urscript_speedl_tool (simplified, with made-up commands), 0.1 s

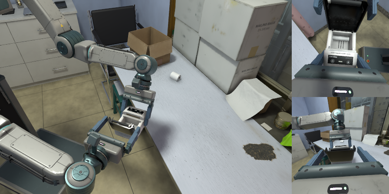R -81 499 419, 39 9 92, 92 0 -39, 110. L -43 565 509, -22 82 -53, -93 0 38, 88. Camera 762, 0 66 75, 100 0 0

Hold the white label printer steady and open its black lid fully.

right: speedl(in_tool([0.041, 0.002, -0.171, 0.00, 0.00, 0.00]), a=5)
right: rq_move(0)
left: speedl(in_tool([-0.063, 0.015, -0.017, 0.20, -0.11, -0.29]), a=5)
left: rq_move(75)
